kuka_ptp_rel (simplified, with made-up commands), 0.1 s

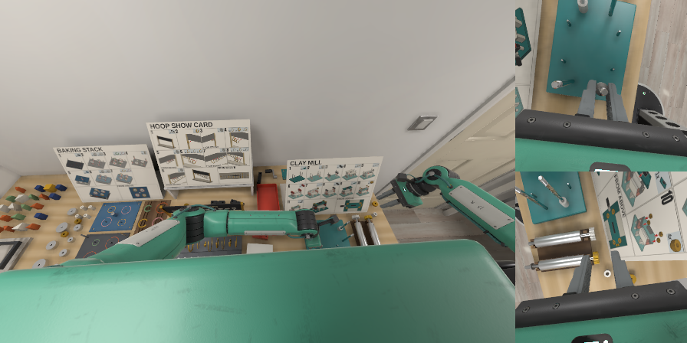R joints -14 68 -3 88 -86 72 -94, 413 -563 157, 4 41 -91, 100 -8 0, 30. L joints 38 -5 -93 87 -143 64 1, 301 -262 89, -2 -42 -91, -100 4 0, 16. Torso joints 906. Base. Camera 126 -9 836, 58 -3 -82, -6 -100 0

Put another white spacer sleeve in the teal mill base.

R: PTP_REL {A1 0.05, A2 -0.02, A3 -0.03, A4 -0.03, A5 -0.01, A6 0.02, A7 0.00}
L: PTP_REL {A1 -0.70, A2 -0.28, A3 -0.45, A4 -2.23, A5 -0.20, A6 -1.80, A7 -0.85}
L: GRIP(0.1)
